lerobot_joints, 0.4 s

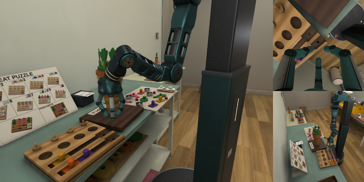R joints -85 11 107 -33 -93 -131, 170 382 889, -1 1 -100, -89 -45 0, 37, tips 0 -27 152, 23 13 153, -23 13 152. Torso joints 720. Base. Camera -354 741 1185, 69 -66 -30, -70 -72 -3
{"j1.pos": -85.4, "j2.pos": 11.4, "j3.pos": 106.8, "j4.pos": -33.0, "j5.pos": -93.4, "j6.pos": -130.8, "grip.pos": 25, "thumb_x.pos": 0.0, "thumb_y.pos": -26.9, "thumb_z.pos": 152.2, "index_x.pos": 22.8, "index_y.pos": 13.2, "index_z.pos": 152.5, "middle_x.pos": -22.9, "middle_y.pos": 13.2, "middle_z.pos": 152.2, "t1.pos": 720.1, "forward.pos": 0.0, "left.pos": 0.0, "turn_left.pos": 0.0}

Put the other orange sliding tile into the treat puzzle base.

{"j1.pos": -80.2, "j2.pos": -0.4, "j3.pos": 120.5, "j4.pos": -39.5, "j5.pos": -103.5, "j6.pos": -121.2, "grip.pos": 25, "thumb_x.pos": 0.0, "thumb_y.pos": -27.5, "thumb_z.pos": 152.2, "index_x.pos": 23.0, "index_y.pos": 13.1, "index_z.pos": 152.5, "middle_x.pos": -23.3, "middle_y.pos": 12.8, "middle_z.pos": 152.2, "t1.pos": 720.1, "forward.pos": 0.0, "left.pos": 0.0, "turn_left.pos": 0.0}
